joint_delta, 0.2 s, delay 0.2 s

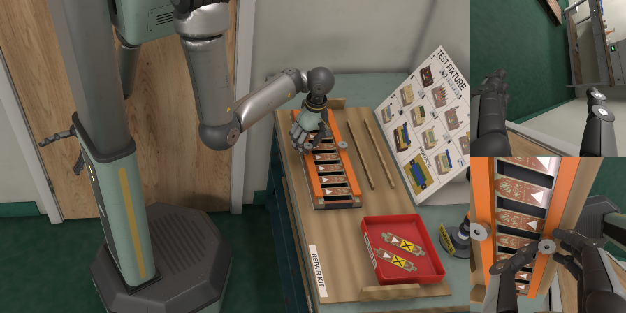R joints -3 12 -15 101 61 -102 143, 408 -279 851, -1 0 -100, -99 15 1, 35, tips 0 -25 145, 23 16 145, 0 28 147, -23 15 144. L joints 5 -6 120 33 58 4 -150, -218 254 655, -87 -17 -47, -50 39 77, 126, tips 0 76 145, 23 -74 147, 0 -74 147, -23 -74 147. Torso joints 903. Base. Camera -353 -1021 1845, 39 58 -71, 85 -53 3

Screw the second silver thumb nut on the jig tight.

R462456573532294527080501t500497500i500509501m500498500r500510502 B500500500
